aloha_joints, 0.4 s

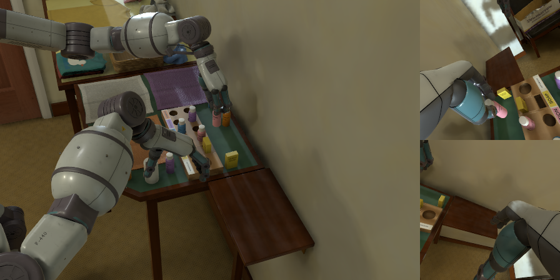R joints 69 69 -51 132 43 -87 72, 599 -309 234, 0 0 -100, 96 -28 0, 119, tips 21 -14 152, 30 130 154, 6 130 155. L joints 76 20 -45 81 69 -74 -39, 816 -25 183, 13 -3 -99, -22 97 -6, 13, tips 22 -43 153, 30 -76 154, 6 -76 154. Torso joints 490. Base. Camera 379 -1128 1134, 26 68 -68, 94 -33 3
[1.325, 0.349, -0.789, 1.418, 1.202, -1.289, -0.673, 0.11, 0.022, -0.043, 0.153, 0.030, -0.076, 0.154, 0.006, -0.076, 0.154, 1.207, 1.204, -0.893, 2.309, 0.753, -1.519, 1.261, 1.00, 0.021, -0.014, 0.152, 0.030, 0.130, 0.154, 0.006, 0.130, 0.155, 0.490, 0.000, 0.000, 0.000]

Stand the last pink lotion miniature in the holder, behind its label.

[1.234, 0.447, -0.773, 1.645, 1.194, -1.313, -0.566, 0.00, 0.021, -0.045, 0.153, 0.030, -0.074, 0.153, 0.006, -0.074, 0.153, 1.207, 1.203, -0.893, 2.309, 0.752, -1.521, 1.261, 1.00, 0.021, -0.014, 0.152, 0.030, 0.130, 0.154, 0.006, 0.130, 0.155, 0.490, 0.000, 0.000, 0.000]
